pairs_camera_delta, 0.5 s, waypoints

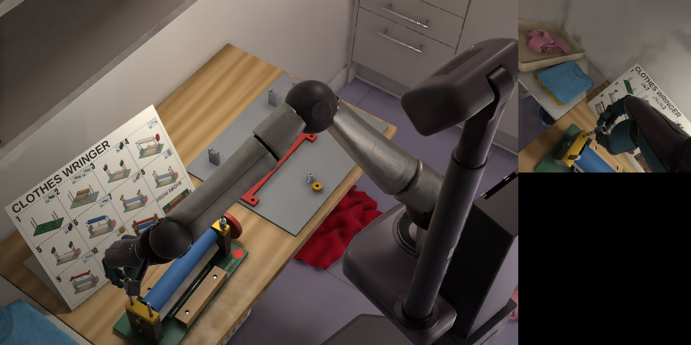R -271 224 1515, 0 62 78, -92 -30 24, 8, tips 16 34 124, 24 57 125, 7 57 125, -10 43 56, -22 41 51. Base. Camera 1534, 0 -63 -78

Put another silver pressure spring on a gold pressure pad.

position x=-1 y=+7 z=+9 rotation rx=+1.4 ry=+0.9 rz=-0.8 grip=-8 thumb thumb_x=+1 thumb_y=+12 thumb_z=-3 index index_x=-1 index_y=-5 index_z=-2 middle middle_x=-1 middle_y=-7 middle_z=-4 ring ring_x=+0 ring_y=+0 ring_z=+0 little little_x=+0 little_y=+0 little_z=+0 | base forward=+0 left=+0 turn_left=+0.0
